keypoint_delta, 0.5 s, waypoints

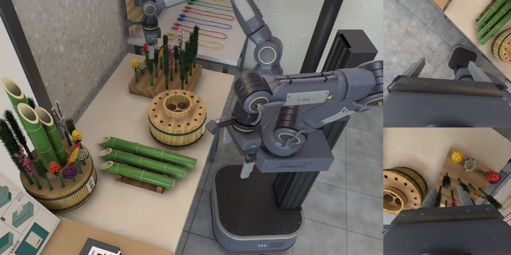R -154 892 1253, -3 100 -1, -23 0 97, 52. L 141 709 541, -3 100 -1, -31 0 95, 110. Base. Camera 1142, 2 74 67, 100 -3 0

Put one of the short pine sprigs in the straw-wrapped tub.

R496554498499500499499500499 L500500500 B500500500
